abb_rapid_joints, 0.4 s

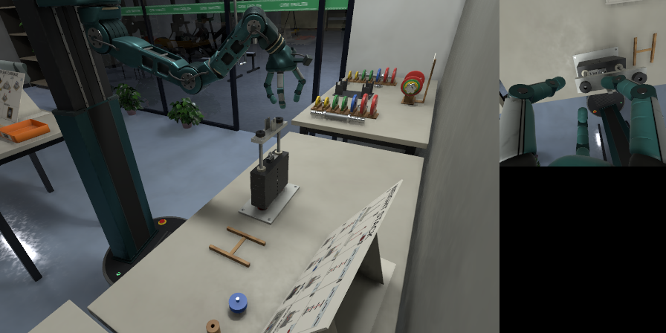R joints 3 62 72 23 -95 151, 689 12 361, 10 -2 -99, -81 -58 -7, 65, tips 0 -40 152, 36 21 151, -35 20 152. Torso joints 660. Base. Camera 859 -840 636, -28 81 -51, 95 30 -4
MoveAbsJ [2.6,62.3,72.0,22.7,-94.9,150.7], vmax, fine, tool0;
g_MoveTo 64.5;
Set_thumb [0.0,-40.0,152.1];
Set_index [35.6,20.6,151.2];
Set_middle [-35.1,20.3,152.2];
Set_torso [660.2];
Set_base [0.0,0.0,0.0];

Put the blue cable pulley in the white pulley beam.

MoveAbsJ [3.0,64.1,71.8,24.9,-92.5,145.4], vmax, fine, tool0;
g_MoveTo 68.0;
Set_thumb [0.0,-42.0,152.1];
Set_index [36.9,21.4,151.8];
Set_middle [-37.4,21.2,152.4];
